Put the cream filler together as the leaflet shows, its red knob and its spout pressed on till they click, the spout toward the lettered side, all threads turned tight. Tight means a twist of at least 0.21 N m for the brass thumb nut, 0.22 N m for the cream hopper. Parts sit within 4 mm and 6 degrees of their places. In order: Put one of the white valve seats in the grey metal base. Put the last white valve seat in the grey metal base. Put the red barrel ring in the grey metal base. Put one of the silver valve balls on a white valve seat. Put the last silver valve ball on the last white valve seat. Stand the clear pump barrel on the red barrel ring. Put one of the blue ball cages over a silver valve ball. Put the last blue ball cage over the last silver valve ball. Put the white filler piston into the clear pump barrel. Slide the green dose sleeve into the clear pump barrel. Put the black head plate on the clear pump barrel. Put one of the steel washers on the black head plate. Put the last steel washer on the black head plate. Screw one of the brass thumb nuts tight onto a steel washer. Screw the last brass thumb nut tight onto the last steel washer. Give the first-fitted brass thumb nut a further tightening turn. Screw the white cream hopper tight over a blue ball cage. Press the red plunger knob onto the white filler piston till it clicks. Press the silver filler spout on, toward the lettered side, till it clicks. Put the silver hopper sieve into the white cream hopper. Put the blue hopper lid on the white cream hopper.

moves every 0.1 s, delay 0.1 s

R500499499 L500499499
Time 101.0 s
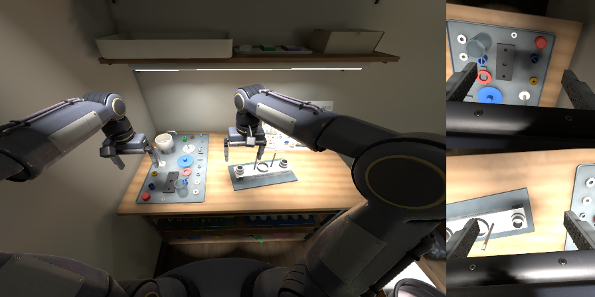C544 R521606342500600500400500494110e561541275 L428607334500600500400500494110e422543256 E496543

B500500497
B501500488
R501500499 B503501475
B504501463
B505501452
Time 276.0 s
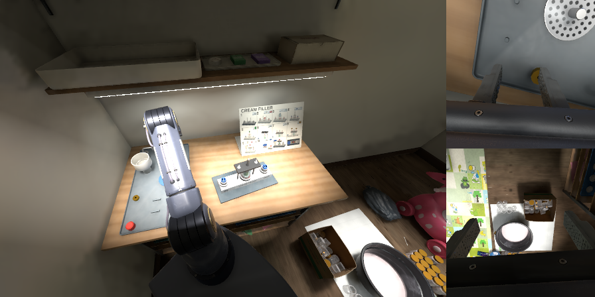C548 R626609232500600500468500595110e570542177 L423678411500600500409500459047e449586347 E543547

L481512505
L492506502
hold
L500498499
hold
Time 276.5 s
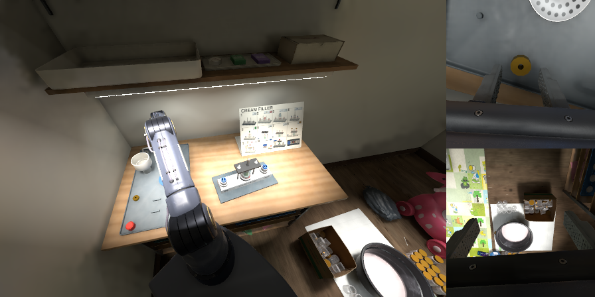C548 R626609232500600500468500595110e570542177 L416682414500600500410500456047e447592349 E543547

hold
hold
L501498498
hold
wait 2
L500504498
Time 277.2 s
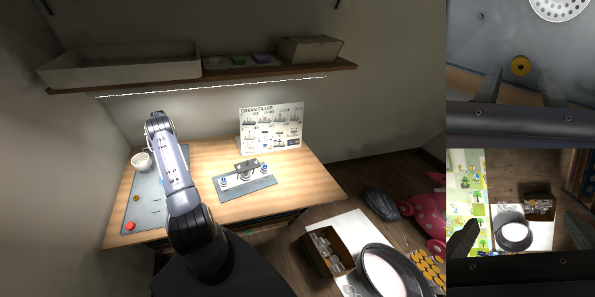C548 R626609232500600500468500595110e570542177 L417682414500600500410500456047e447591349 E543547

L500509498
L500513498
L500513499
L500511499
L500507499
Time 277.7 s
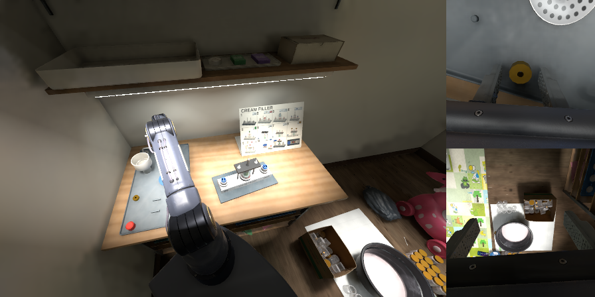C548 R626609232500600500468500595110e570542177 L417688413500600500410500456047e446595350 E543547

L500502499
hold
hold
L500499499500500500478
hold
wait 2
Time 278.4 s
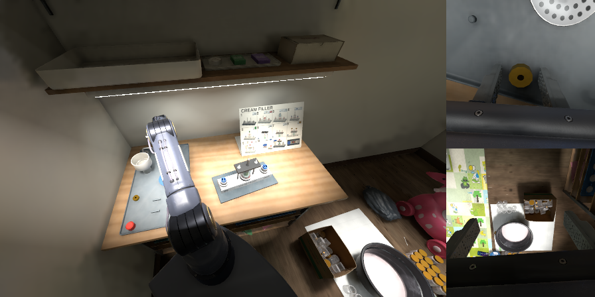C548 R626609232500600500468500595110e570542177 L417689413500600500410500456037e446595350 E543547

hold
hold
hold
L500498499500500500497
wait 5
L502490498
L505480495
L516474489
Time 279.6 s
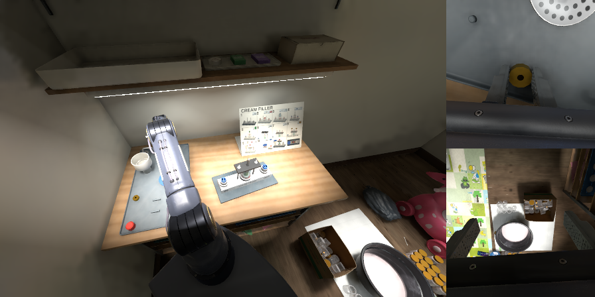C548 R626608232500600500468500595110e570542177 L417687413500600500410500456027e447592349 E543547

L528474481500498500500
L537475476500492500500
L541477473500487500500
L541481472500483500500
L542482473500481500500
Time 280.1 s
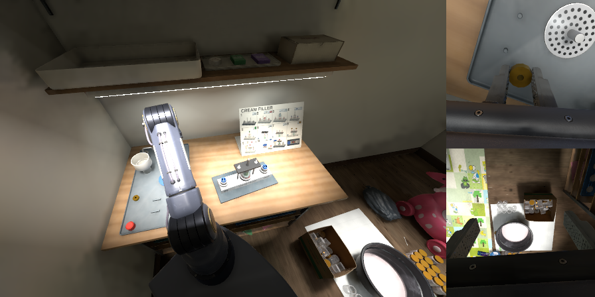C548 R626609232500600500468500595110e570542177 L433675403500600501416500445027e457570341 E543547

L540483473499480500500
L539484475499480500500
L541484475500480500500
L540484476500480500500
L541483476500480499500
